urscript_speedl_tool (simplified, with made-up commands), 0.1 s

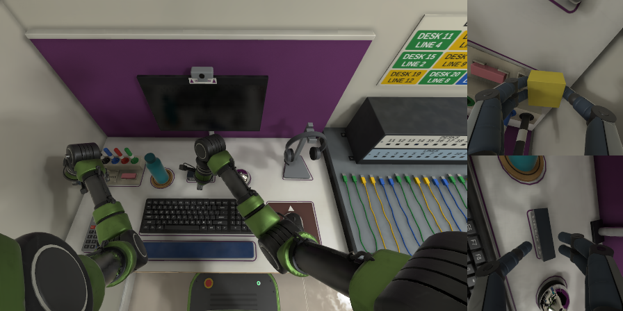R -131 771 407, -23 88 41, 11 -39 91, 41, tips 0 -30 145, 12 29 147, -12 29 147. L -555 789 386, -7 98 19, -94 0 -35, 46, tips 0 32 145, 12 -31 147, -12 -31 147. Base. Head 0 57. Camera 1599, 0 84 54, 100 0 0

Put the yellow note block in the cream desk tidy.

right: speedl(in_tool([0.000, 0.000, 0.000, 0.00, 0.00, 0.00]), a=5)
right: rq_move(173)
right: set_thumb([0.000, 0.000, 0.000])
right: set_index([0.000, 0.000, 0.000])
right: set_middle([0.000, 0.000, 0.000])
left: speedl(in_tool([-0.055, -0.067, 0.051, 0.16, 0.01, 0.66]), a=5)
left: rq_move(192)
left: set_thumb([0.000, 0.000, 0.000])
left: set_index([0.000, 0.000, 0.000])
left: set_middle([0.000, 0.000, 0.000])
set_base([0.000, 0.000, 0.00])
set_head([0.00, 0.00])
